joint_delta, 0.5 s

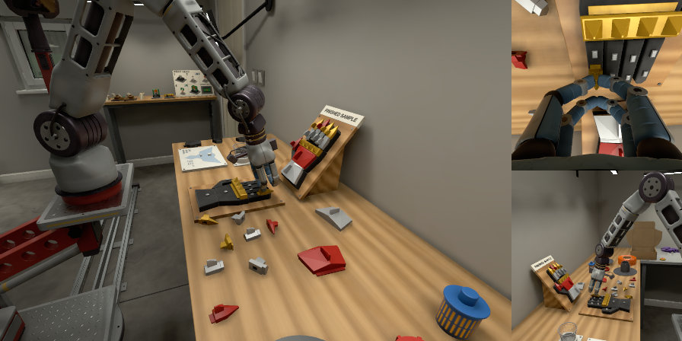R joints 27 28 116 20 25 -131, 789 -212 60, 26 3 -96, 4 100 4, 0, tips 18 -8 145, 18 8 145, -18 5 145, -18 -5 145. Torso joints 393. Base. Camera 519 -802 409, 33 84 -43, 93 -36 0

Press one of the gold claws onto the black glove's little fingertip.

R500510508520480474500t500527483i500460472m500463472r500537472 B500500500
